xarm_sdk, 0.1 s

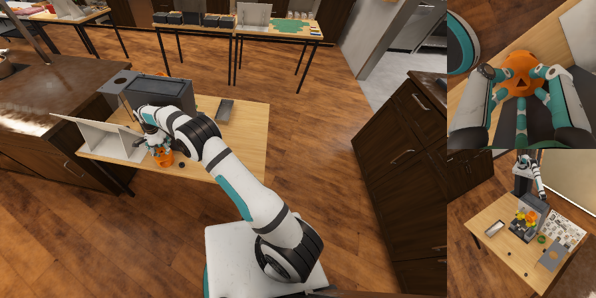R 625 429 104, 0 1 -100, 94 -33 0, 54, tips 0 -35 146, 33 -11 147, 20 28 147, -20 28 147, -33 -11 146. Base. Head -9 52. Camera 18 178 823, 61 -9 -78, -15 -99 0
arm.set_servo_cartesian([624.9, 428.5, 103.6, 180.0, -0.4, 70.8])
arm.set_gripper_position(289)
arm.move_thumb(0.0, -34.9, 146.5)
arm.move_index(33.1, -10.5, 146.7)
arm.move_middle(20.3, 28.1, 146.6)
arm.move_ring(-20.4, 28.4, 146.8)
arm.move_little(-33.2, -10.8, 146.4)
base.move(0.0, 0.0, 0.0)
head.move(-8.6, 51.5)

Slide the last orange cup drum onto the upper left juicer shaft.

arm.set_servo_cartesian([625.0, 428.9, 88.4, 179.9, -0.4, 70.8])
arm.move_thumb(0.0, -34.8, 146.7)
arm.move_index(33.0, -10.4, 146.7)
arm.move_middle(20.2, 28.1, 146.7)
arm.move_ring(-20.3, 28.3, 146.9)
arm.move_little(-32.8, -11.1, 146.6)
base.move(0.0, -0.1, 0.0)
